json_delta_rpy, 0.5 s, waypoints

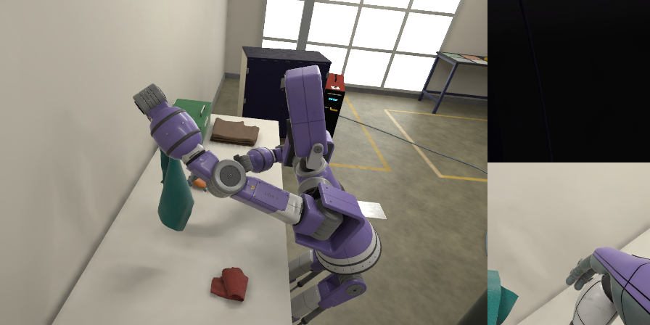R 493 -143 201, 47 81 -34, 87 -50 0, 70, tips 15 4 124, 21 89 126, 4 90 125, -12 89 122. L 563 6 470, 18 -6 -98, 34 94 0, 0, tips 15 -41 125, 22 -50 126, 5 -49 126, -13 -46 122. Base. Camera 318 872 991, -1 -84 -54, -99 -5 9

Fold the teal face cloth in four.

{"right": {"position": {"x": 0.2, "y": 0.4, "z": 0.0}, "thumb": {"thumb_x": 0.1, "thumb_y": -0.4, "thumb_z": -0.1}, "index": {"index_x": -0.1, "index_y": -0.5, "index_z": 0.0}, "middle": {"middle_x": 0.0, "middle_y": 0.2, "middle_z": 0.0}, "ring": {"ring_x": 0.1, "ring_y": -0.4, "ring_z": 0.0}}, "left": {"position": {"x": -5.9, "y": 13.3, "z": -21.2}, "rotation": {"roll": -5.8, "pitch": 6.2, "yaw": 3.4}, "thumb": {"thumb_x": 4.4, "thumb_y": -36.5, "thumb_z": -20.0}, "index": {"index_x": -4.4, "index_y": 23.7, "index_z": -12.1}, "middle": {"middle_x": -0.5, "middle_y": 12.8, "middle_z": -7.0}, "ring": {"ring_x": 0.0, "ring_y": -0.8, "ring_z": 0.0}}, "base": {"forward": -0.1, "left": -0.1, "turn_left": 0.0}}
